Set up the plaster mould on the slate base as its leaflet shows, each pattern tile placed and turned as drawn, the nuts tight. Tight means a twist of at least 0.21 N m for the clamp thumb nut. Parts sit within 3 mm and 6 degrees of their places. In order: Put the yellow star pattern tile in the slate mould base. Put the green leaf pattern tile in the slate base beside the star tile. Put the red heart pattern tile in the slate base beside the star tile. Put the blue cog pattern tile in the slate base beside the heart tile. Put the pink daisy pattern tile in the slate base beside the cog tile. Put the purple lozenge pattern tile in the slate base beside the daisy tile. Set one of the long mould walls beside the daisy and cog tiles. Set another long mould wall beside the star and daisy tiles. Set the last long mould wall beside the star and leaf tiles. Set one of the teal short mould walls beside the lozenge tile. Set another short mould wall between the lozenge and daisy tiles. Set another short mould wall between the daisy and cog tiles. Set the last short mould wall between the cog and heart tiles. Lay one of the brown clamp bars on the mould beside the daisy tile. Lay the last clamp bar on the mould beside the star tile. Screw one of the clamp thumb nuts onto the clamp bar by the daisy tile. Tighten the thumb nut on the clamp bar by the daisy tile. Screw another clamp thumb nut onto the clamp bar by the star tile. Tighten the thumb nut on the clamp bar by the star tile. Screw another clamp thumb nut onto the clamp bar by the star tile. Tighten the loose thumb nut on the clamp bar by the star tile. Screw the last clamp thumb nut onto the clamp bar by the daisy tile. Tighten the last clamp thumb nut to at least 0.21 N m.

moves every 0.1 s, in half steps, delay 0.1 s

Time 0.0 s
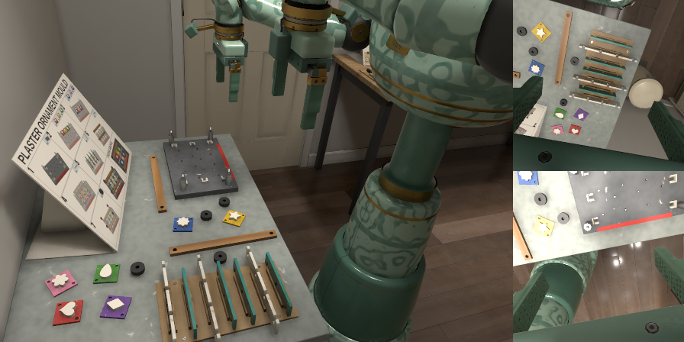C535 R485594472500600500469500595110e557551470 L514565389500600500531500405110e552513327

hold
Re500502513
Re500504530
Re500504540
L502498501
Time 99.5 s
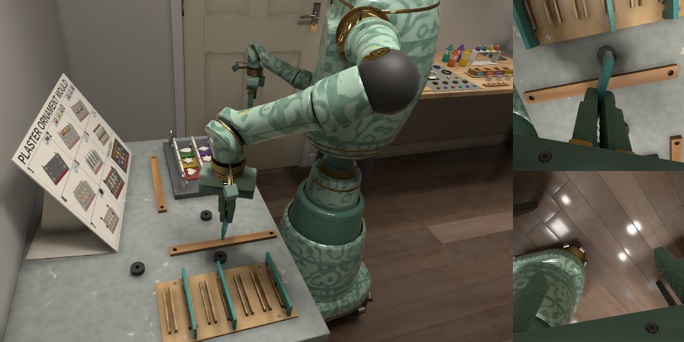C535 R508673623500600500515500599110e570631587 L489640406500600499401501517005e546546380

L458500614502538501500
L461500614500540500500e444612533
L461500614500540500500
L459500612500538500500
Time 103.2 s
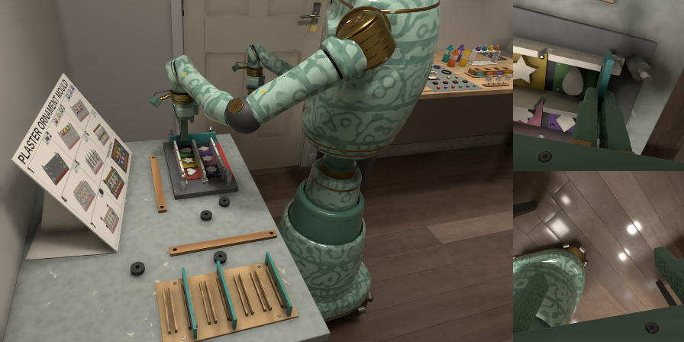C535 R508673623500600500515500599110e570631587 L452653508500600500470500596005e498600452

L502508501
L502510501
L501510498
L501510498
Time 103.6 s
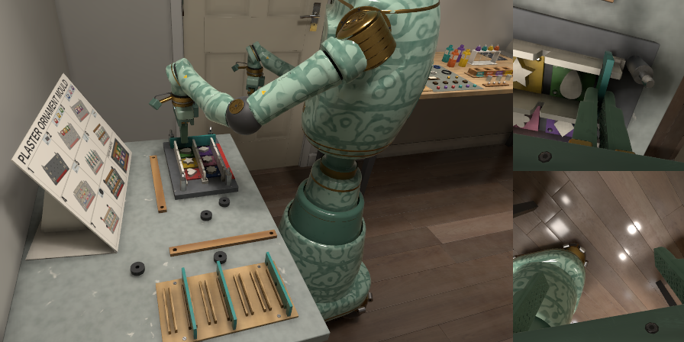C535 R508673623500600500515500599110e570631587 L452656508500600500471500596005e498601452

L500508500
L502508501
hold
hold
L500500500
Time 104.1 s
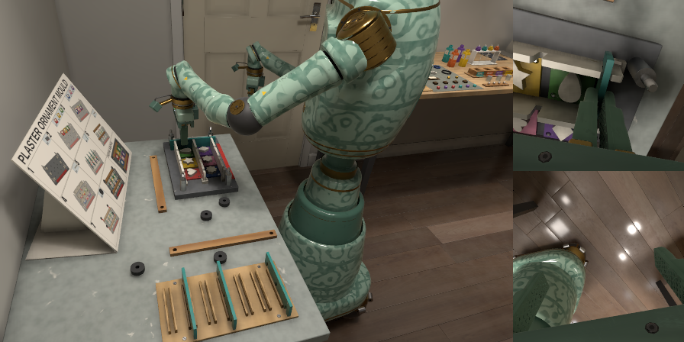C535 R508673623500600500515500599110e570631587 L452657508500600500471500596005e499601453

hold
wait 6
L500500500500500500513
hold
L500498500
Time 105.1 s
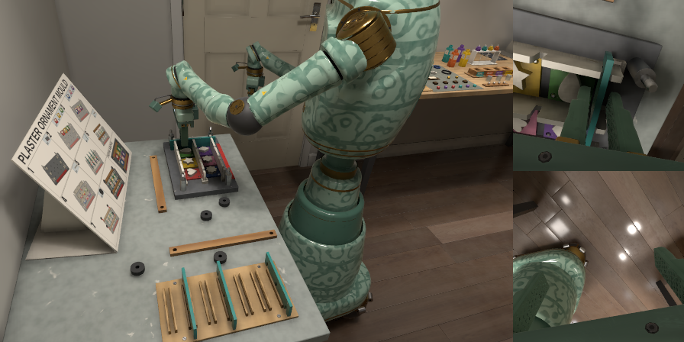C535 R508673623500600500515500599110e570631587 L452657508500600499471500596018e499601453

L501488498
L501474498
L505450486500498500500
L511426466500494500503
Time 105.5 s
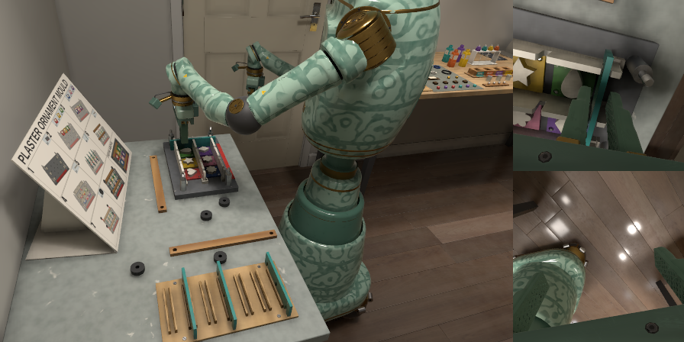C535 R508673623500600500515500599110e570631587 L452653508500600500470500596018e498601452

L518432433500486500500
L527456405500476500500
L532482389500468497500
L534494383500464497500
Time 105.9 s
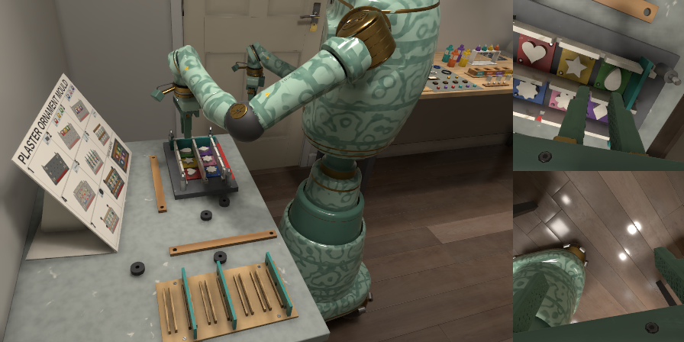C535 R508673623500600500515500599110e570631587 L457641492498600500458499591021e498597436

L534498383500462497500
L536500384500462497500
L534502383498460499500e562480406
L534500383498460499500e567474413
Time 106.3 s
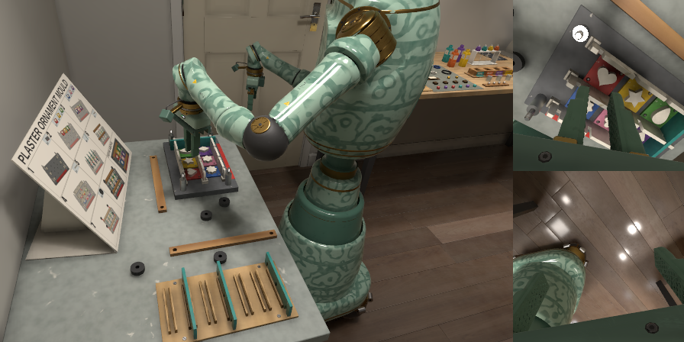C535 R508673623500600500515500599110e570631587 L464641467499600500434499575021e508593413

L534500383500462497500
L533500384500462497500
L534500383498460499500
L533500384500460500500
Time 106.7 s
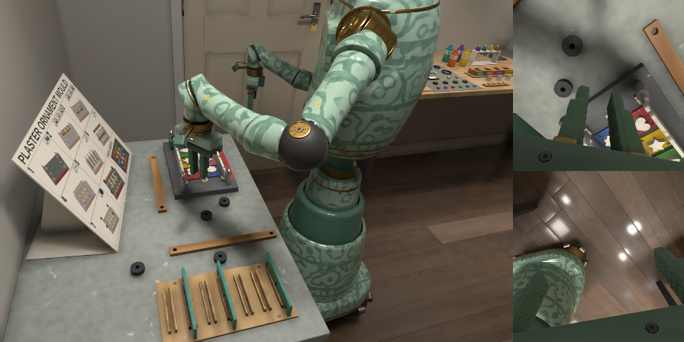C535 R508673623500600500515500599110e570631587 L472641442500600500415500553021e524585395

L533500384500462500500
L534498383498462499500
L535498386498462499500
L533498384500460500500
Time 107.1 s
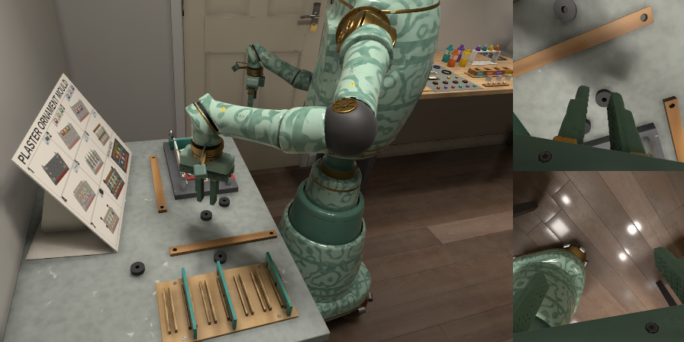C535 R508673623500600500515500599110e570631587 L479641417500600500403500526021e538568383

L533498384500460500500
L533498384501462498500
L533498384500462500500
L533500384500462500500
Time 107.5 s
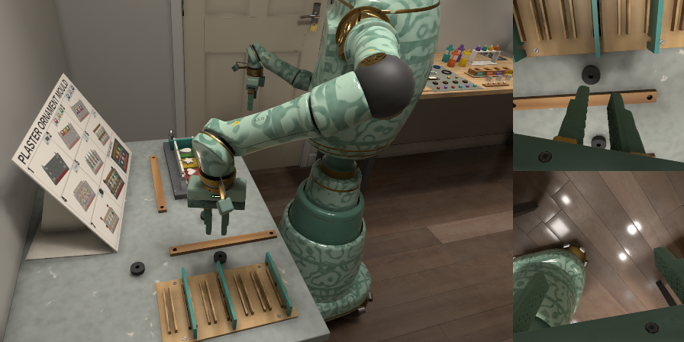C535 R508673623500600500515500599110e570631587 L486641391500600500400500497021e545548380

L533510392500466500500
L531524397498474499500
L524542420498484499500
L514554453500492500500
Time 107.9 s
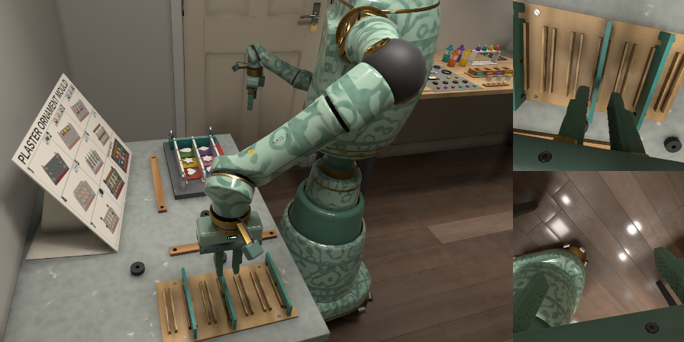C535 R508673623500600500515500599110e570631587 L493645368500600500403500474021e548543380

L507548480500496500500
L504534495
L502518501
hold
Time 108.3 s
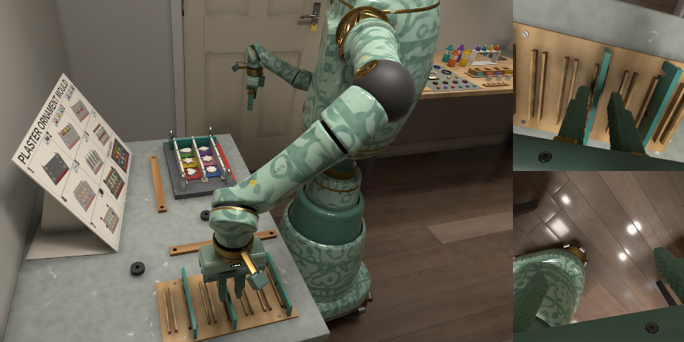C535 R508673623500600500515500599110e570631587 L495654364500600501404501471021e546550380

hold
hold
hold
L500508500
L500516500
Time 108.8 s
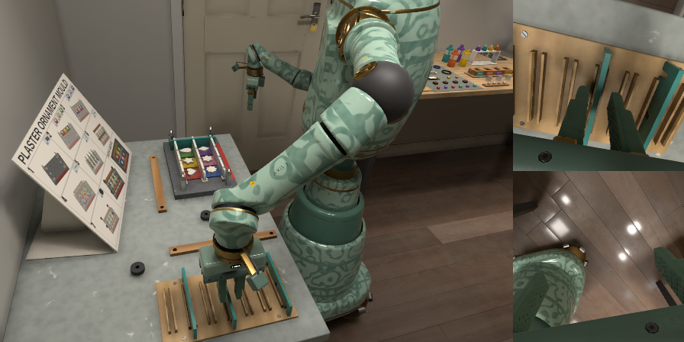C535 R508673623500600500515500599110e570631587 L494654364500600500404500471021e546551380

L502524501
L502526501
L500520500
L500512500
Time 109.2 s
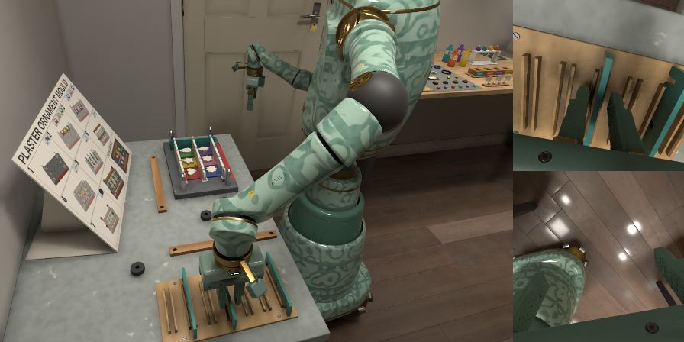C535 R508673623500600500515500599110e570631587 L495660364500600501404500471021e545555380

hold
L502502501498500499479
hold
hold
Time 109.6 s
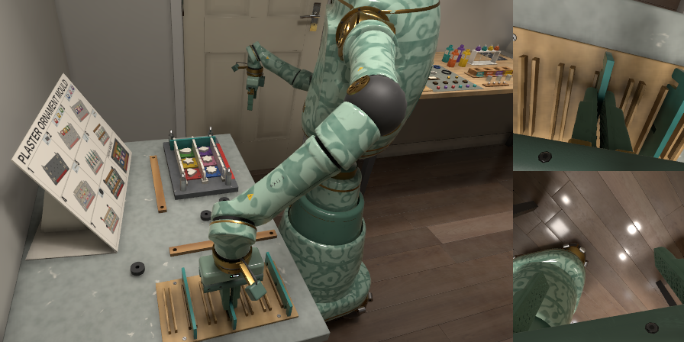C535 R508673623500600500515500599110e570631587 L495661364501600500404501471005e545556380

hold
L500496500
L500484500
L499464502
L497434513502504501500
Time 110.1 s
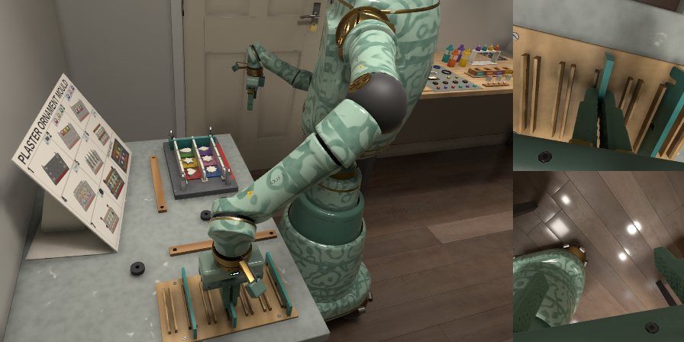C535 R508673623500600500515500599110e570631587 L494659364501600500404501471005e545555380

L494414528502510501500
L483422558500522500500
L474442586501532498500
L471468604501536498500
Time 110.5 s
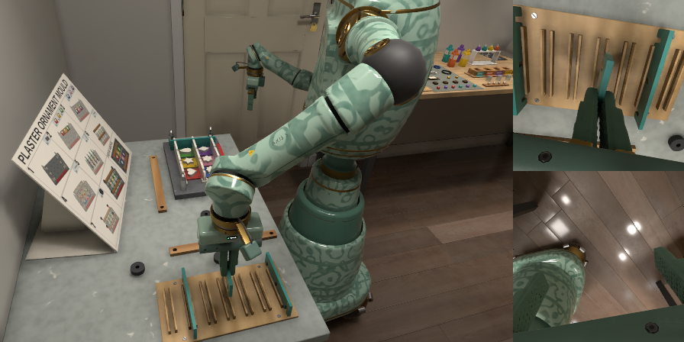C535 R508673623500600500515500599110e570631587 L492643373500600499401500483005e548543380

L469488613503540500500
L467500616502542501500
L467500616502542501500
L468500614500542500500
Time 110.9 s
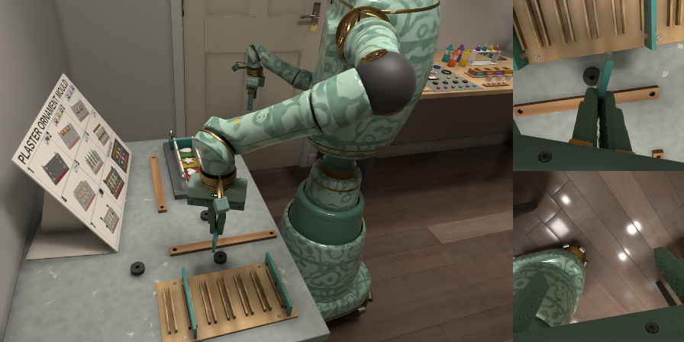C535 R508673623500600500515500599110e570631587 L485640397500600500401500513005e546547380

L468500614500542500500
L467500613502542501500
L467500613502542501500e448594535
L468500614500542500500
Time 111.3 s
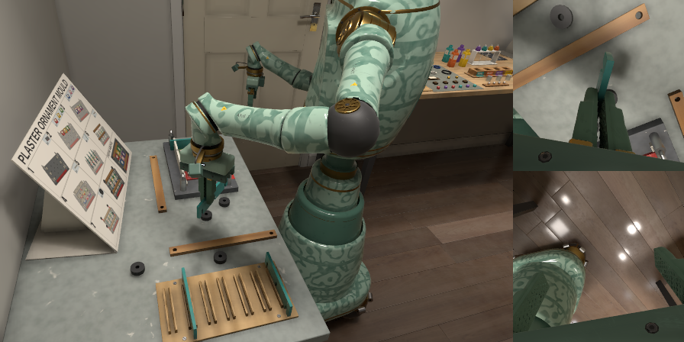C535 R508673623500600500515500599110e570631587 L477640422500600500410500543005e539568383

L468498614500542500500
L468500614500542500500
L468500614500542500500
L469498613502542501500
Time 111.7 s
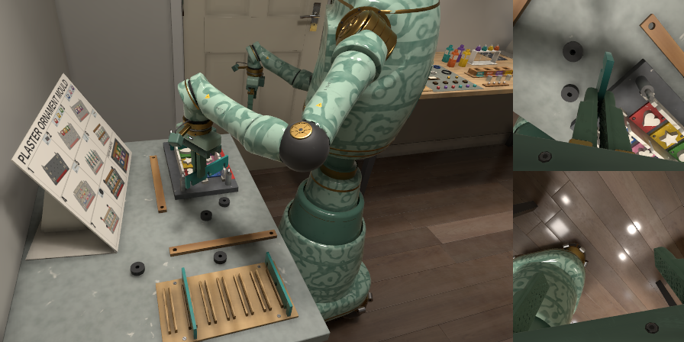C535 R508673623500600500515500599110e570631587 L470640446501600499428501570005e524585395

L468498614502542501500
L469500613502540501500
L469500613502540501500
L470502608502534501500e453524595
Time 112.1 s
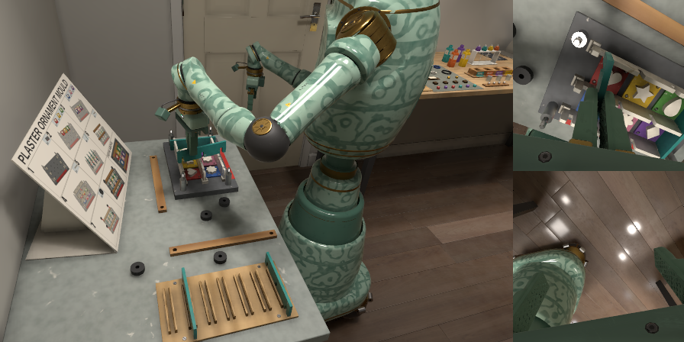C535 R508673623500600500515500599110e570631587 L463640471501600500453501588005e509593413

L472506602502528501500e461522596
L477518583502518501500
L484526561500508503500
L493528532
